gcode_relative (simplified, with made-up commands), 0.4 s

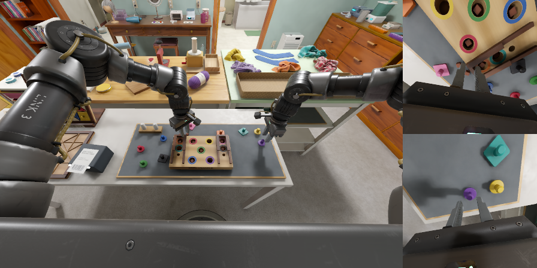R 521 -317 78, 0 0 -100, 100 1 0, 32. L 538 91 84, 0 0 -100, -67 74 0, 22. Base. Head 1 53. Camera 124 1 623, 60 1 -80, 2 -100 0

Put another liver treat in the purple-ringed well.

T2 G91 G1 X23.6 Y25.0 Z-3.9 A0.0 B0.0 C-13.3 S21.5
